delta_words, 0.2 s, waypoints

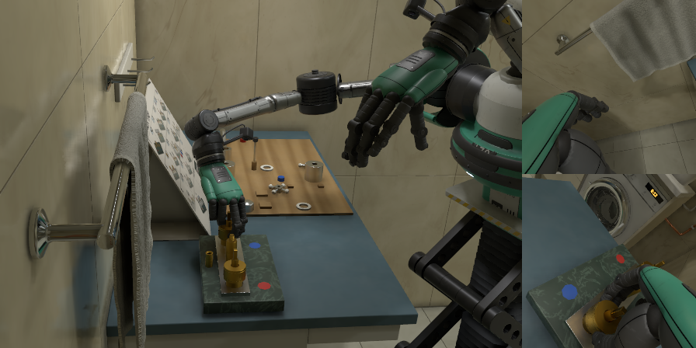R -38 596 1095, 0 100 1, 52 1 -86, 36, tips 15 21 124, 24 71 126, 6 73 125, -10 41 64, -21 39 58. L 182 268 733, 0 100 0, 89 0 45, 96, tips 15 12 123, 21 -106 124, 4 -106 125, -13 -107 122, -28 -104 102. Base. Camera 669, 2 39 92, 100 -5 0

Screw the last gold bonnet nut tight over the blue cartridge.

R down 1 cw 25 close 16t502513497i499492498m500493498r500500497l501500498 L right 0 B500500500
